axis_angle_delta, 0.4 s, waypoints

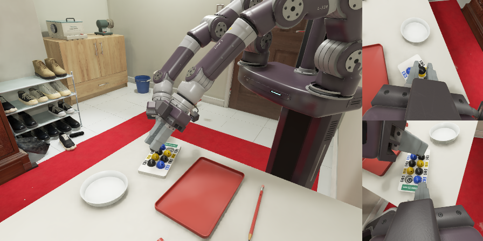R 568 24 808, 30 71 -64, 92 -39 0, 0. L 612 113 850, 66 12 -75, 17 -98 0, 22. Camera 738 619 1193, -34 -82 -46, -93 37 3

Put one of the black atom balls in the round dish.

right position: -0.1 0.0 -0.3; rotation: -0.52 0.80 0.29 0.4
left position: 12.3 6.9 -0.3; rotation: 0.04 -0.07 1.00 4.5; gripper: 1.9
